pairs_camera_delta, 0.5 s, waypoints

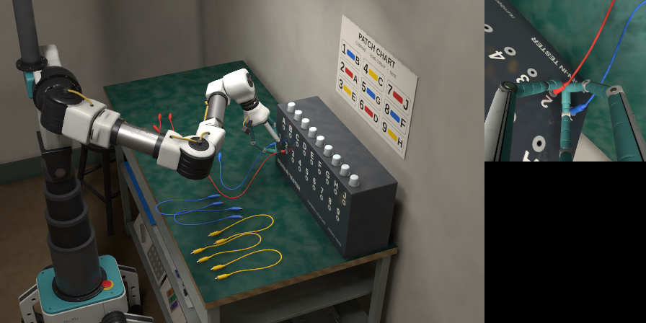R 113 -33 2362, 42 71 56, -53 -31 79, 5, tips 0 -12 198, 2 6 196, -6 5 199. Base. Camera 1489, 0 -81 -59

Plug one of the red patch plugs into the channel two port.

position x=+8 y=-2 z=+0 rotation rx=+9.6 ry=-2.4 rz=+3.1 grip=+25 thumb thumb_x=+0 thumb_y=+24 thumb_z=-10 index index_x=-24 index_y=-18 index_z=-14 middle middle_x=+28 middle_y=-19 middle_z=-16 | base forward=+0 left=+0 turn_left=+0.0
